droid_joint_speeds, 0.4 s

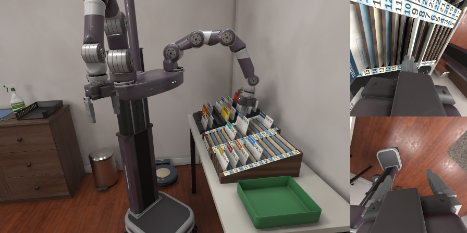R joints 55 2 26 125 0 27 -55, 215 -405 394, 0 0 -100, 0 -100 0, 94. L joints 25 64 13 78 6 35 -77, 439 355 181, -13 -13 -98, -71 -68 18, 2. Torso joints 958. Base. Camera 910 -799 671, -61 70 -37, 77 64 -5

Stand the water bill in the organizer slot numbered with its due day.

[0.00, 0.00, 0.00, 0.00, 0.00, 0.00, 0.00, 0.00, -0.01, 0.20, 0.04, -0.13, 0.02, -0.11, -0.01, 1.00, 0.000, 0.000, 0.000, 0.000]
